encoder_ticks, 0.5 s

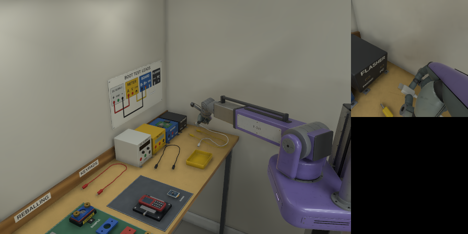R joints 57 82 149 -18 -47 67, 447 -642 64, 38 -5 -93, -29 -95 -7, 0, tips 18 35 103, 19 62 105, 7 32 70, -8 28 64, -17 31 56. Torso joints 689. Base. Camera 442 953 845, 8 -91 -41, -100 -9 0
2695,2982,149,1839,1515,2805,0,18,35,103,19,62,105,7,32,70,-8,28,64,-17,31,56,689,0,0,2048

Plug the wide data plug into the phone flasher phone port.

2651,2952,199,1758,1510,2942,0,19,41,100,20,55,102,7,32,70,-8,28,63,-16,31,57,689,0,0,2048
